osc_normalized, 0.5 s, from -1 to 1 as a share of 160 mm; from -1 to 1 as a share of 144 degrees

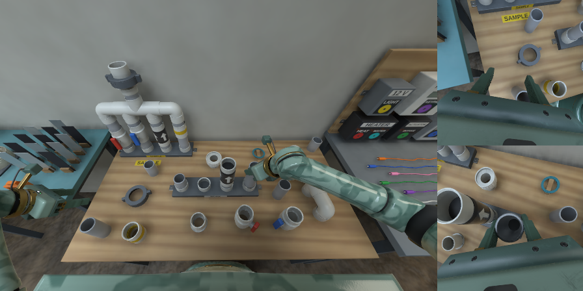R 451 -135 877, 45 27 -85, 51 -86 0, 47. L 337 472 888, 45 -21 -87, -42 -91 0, 66. Base. Head 0 50. Camera 134 0 1396, 64 0 -77, 0 -100 0

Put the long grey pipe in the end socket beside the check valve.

[0.002, 0.000, -0.179, 0.000, 0.000, 0.000, 0.39, 0.000, 0.000, 0.000, 0.000, 0.000, 0.000, -0.21, 0.000, 0.000, 0.000, 0.000, 0.000]
